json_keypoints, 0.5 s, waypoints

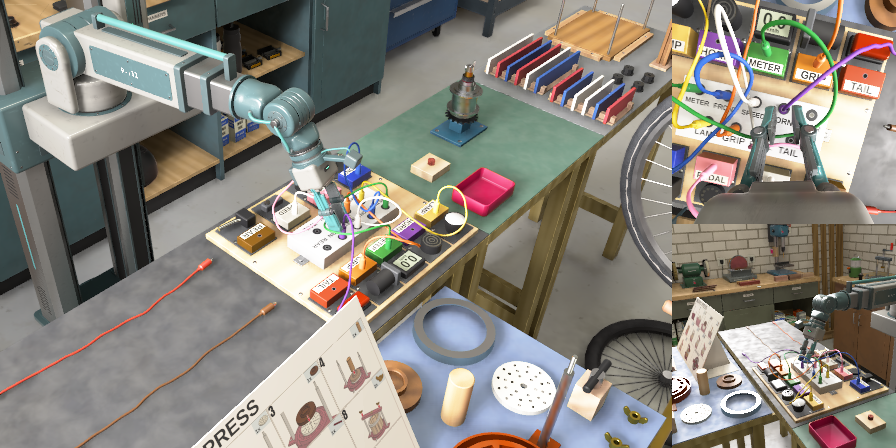R 680 100 79, 46 11 -88, 26 -97 1, 20. Camera 1369 -743 960, -49 60 -63, 75 66 5
{"arm": {"points": [624.2, 86.5, 184.4, 674.4, 119.5, 78.6, 684.8, 80.9, 79.0]}}

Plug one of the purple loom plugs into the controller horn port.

{"arm": {"points": [596.9, 84.0, 250.1, 641.4, 112.8, 140.6, 653.9, 74.9, 143.0]}}
